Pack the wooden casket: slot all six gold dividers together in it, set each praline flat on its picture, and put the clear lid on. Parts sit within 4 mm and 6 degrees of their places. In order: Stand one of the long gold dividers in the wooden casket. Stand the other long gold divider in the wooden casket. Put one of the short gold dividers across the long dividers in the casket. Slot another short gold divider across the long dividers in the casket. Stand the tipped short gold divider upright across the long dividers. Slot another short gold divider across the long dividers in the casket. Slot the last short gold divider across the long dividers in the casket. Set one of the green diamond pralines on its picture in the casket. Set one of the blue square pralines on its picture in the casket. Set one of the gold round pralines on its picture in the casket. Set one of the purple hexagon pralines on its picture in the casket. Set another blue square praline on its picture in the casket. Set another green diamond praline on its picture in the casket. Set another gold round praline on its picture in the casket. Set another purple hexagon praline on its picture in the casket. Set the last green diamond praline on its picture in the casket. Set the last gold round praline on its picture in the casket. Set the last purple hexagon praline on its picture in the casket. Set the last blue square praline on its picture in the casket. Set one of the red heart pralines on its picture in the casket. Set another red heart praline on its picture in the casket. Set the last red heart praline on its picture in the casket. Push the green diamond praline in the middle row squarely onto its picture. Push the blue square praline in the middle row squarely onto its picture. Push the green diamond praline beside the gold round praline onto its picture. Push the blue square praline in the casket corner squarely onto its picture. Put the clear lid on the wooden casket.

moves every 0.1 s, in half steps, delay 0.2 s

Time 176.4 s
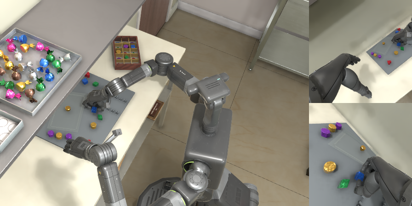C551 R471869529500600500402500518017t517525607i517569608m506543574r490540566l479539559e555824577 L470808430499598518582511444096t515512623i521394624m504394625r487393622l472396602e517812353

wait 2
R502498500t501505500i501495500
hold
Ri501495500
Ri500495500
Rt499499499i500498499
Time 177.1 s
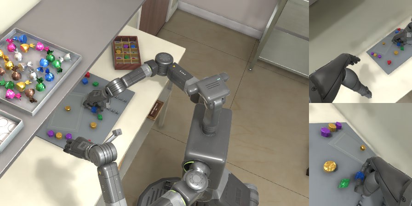C551 R471869529500600500402500518011t518529607i518565608m506543574r490540566l479539559e555824577 L470808430499598518582511444096t515512623i521394624m504394625r487393622l472396602e517812353

Rt499500498i500497498m500500497r500500497l500500498
Rt500501498
Rt501504499i501497499m500500497r500500497l501500497
Rm500500497r500500497
Rm500500497l501501498
R502492500i500496499m500500497r500501497l500500498
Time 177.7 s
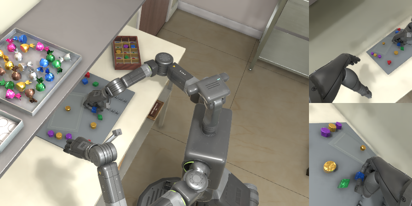C551 R471869529500600500402500518010t517528606i518564608m507543571r490540563l479539557e555824577 L470808430499598518582511444096t515512623i521394624m504394625r487393622l472396602e517812353

R502480500t500502499l500501498e498486500
R502458502e498476502
R503436506e500468504
R510432517500498500500e509470509
R517440535500496500500
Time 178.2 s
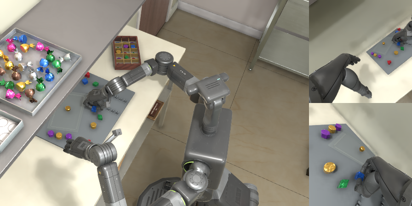C551 R471864529500600500402500518010t518529607i518564608m507543567r490541560l479540554e555820577 L470808430499598518582511444096t515512623i521394624m504394625r487393622l472396602e517813353

R530462557500494500500
R538480581500492500500
R545494594500492500500
R548498602500490500500
R550500604500490500500e586500540
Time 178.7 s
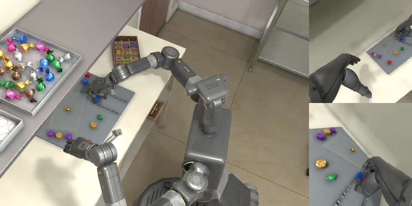C551 R478854545500600500401500513010t518529607i518564608m507543567r490541560l479540554e567817585 L470808430499598518582511444096t515512623i521394624m504394625r487393622l472396602e517812353

R550498606500490500500e586498534
R550496606500490500500e583498528
R548498604500490500500e578502523
R548498604500490500500e572500517
R548498604500490500500
